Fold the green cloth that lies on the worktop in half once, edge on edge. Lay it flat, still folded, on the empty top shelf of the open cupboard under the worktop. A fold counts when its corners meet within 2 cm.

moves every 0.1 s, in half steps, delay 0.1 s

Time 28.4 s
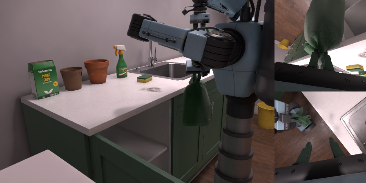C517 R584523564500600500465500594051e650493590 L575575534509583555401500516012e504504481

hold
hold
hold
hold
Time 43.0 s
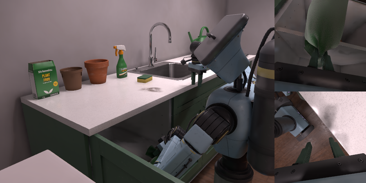C517 R584589564500600500465500594051e650559590 L519671517450574545433500426012e510650430

hold
L488500512
L474500523
L466502531
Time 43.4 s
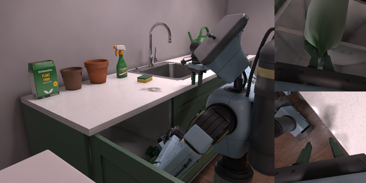C517 R584590564500600500465500594051e650559590 L516671519450574545433500426012e509650431

L464504532
L460504535502498501500e486486516
L457504538
L457506538
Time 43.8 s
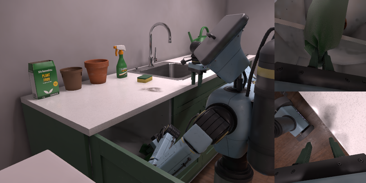C517 R584589564500600500465500594051e650559590 L508672527450574545433500426012e507647435

L459506537
L463512534502498501500
L466518531
L474526523
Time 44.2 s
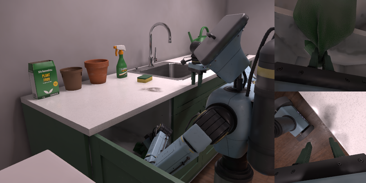C517 R584590564500600500465500594051e650559590 L499675534449573545433500425012e506646439

L481528518
L486530511
L492530507
L497528503e501502498
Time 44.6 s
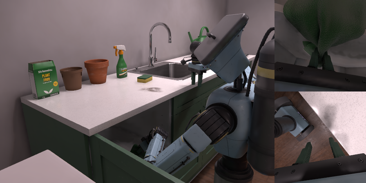C517 R584589564500600500465500594051e650559590 L496681537449573545433500425012e508647440

L497524501
L497514501
hold
hold
